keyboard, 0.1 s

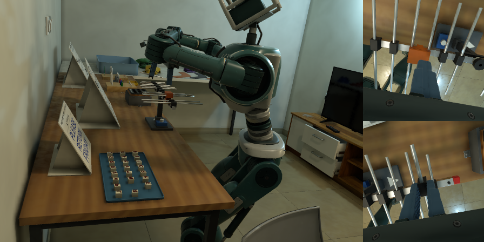R -127 284 1698, -18 98 -4, -28 -1 96, 13. L -26 266 1405, 1 100 2, -26 -1 97, 0. Base. Camera 509, 3 30 95, 99 -11 0

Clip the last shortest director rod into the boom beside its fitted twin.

R> d2 f3 w13 x12
